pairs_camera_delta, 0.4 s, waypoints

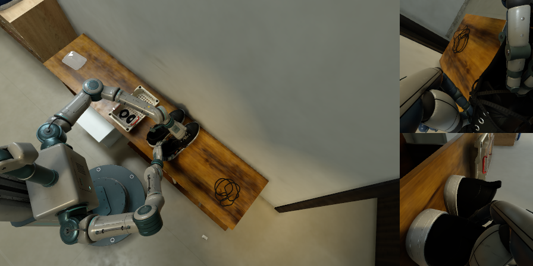R -181 97 1423, 62 -22 76, -59 -76 27, 74, tips 15 6 122, 21 95 122, 4 95 123, -12 87 120, -28 89 104. L -107 16 1436, 16 14 98, -72 -66 22, 0, tips 8 -44 122, 18 -46 118, 6 -40 81, -8 -29 66, -17 -31 59. Camera 1849, 4 -35 -94

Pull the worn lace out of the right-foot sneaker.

R: position x=+1 y=+0 z=+1 rotation rx=+0.0 ry=+0.0 rz=+0.1 grip=-15 thumb thumb_x=+1 thumb_y=+17 thumb_z=-1 index index_x=+0 index_y=-9 index_z=+2 middle middle_x=+0 middle_y=-9 middle_z=+0 ring ring_x=+0 ring_y=+0 ring_z=+0 little little_x=+0 little_y=+0 little_z=+0 | L: position x=+0 y=-7 z=-20 grip=+1 thumb thumb_x=+8 thumb_y=-13 thumb_z=-4 index index_x=+0 index_y=+2 index_z=-1 middle middle_x=+1 middle_y=+3 middle_z=-4 ring ring_x=+0 ring_y=+0 ring_z=-3 little little_x=+0 little_y=+0 little_z=-1
